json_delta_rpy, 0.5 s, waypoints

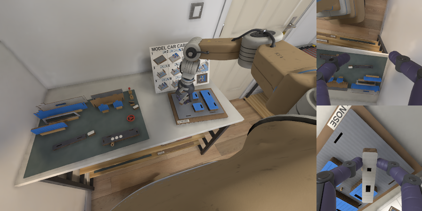R 407 -407 98, 0 -2 -100, 95 31 -1, 17, tips 0 -17 146, 0 17 147. L 179 297 504, 0 1 -100, 4 100 1, 60, tips 0 39 146, 0 -38 146. Base. Head -31 52. Camera 80 -40 648, 53 -32 -78, -52 -85 0

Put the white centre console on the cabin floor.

{"right": {"position": {"x": -0.9, "y": -63.3, "z": -10.9}, "rotation": {"roll": 0.0, "pitch": -0.8, "yaw": -37.8}, "grip": 0.02, "thumb": {"thumb_x": 0.0, "thumb_y": 6.6, "thumb_z": -2.2}, "index": {"index_x": 0.0, "index_y": -9.9, "index_z": -3.1}}, "left": {"position": {"x": -0.2, "y": -0.3, "z": -0.1}, "grip": 0.48, "thumb": {"thumb_x": 0.0, "thumb_y": 0.2, "thumb_z": 0.0}, "index": {"index_x": 0.0, "index_y": -0.3, "index_z": 0.0}}}
